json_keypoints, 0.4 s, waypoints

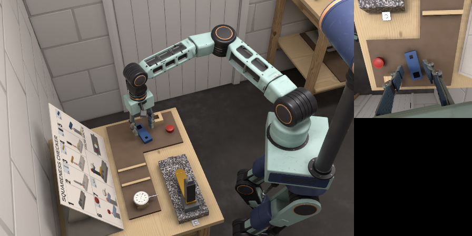R 579 -21 66, 0 0 -100, 77 64 0, 57. Base. Camera 242 964 1295, 13 -64 -75, -99 -16 -3
{"arm": {"points": [578.6, -21.3, 185.8, 549.3, -45.8, 65.8, 607.9, 3.4, 65.8]}, "base": [0.0, 0.0, 0.000]}

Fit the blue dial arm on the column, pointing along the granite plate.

{"arm": {"points": [579.5, -21.0, 168.7, 554.1, -42.9, 48.6, 605.8, 0.6, 48.8]}}
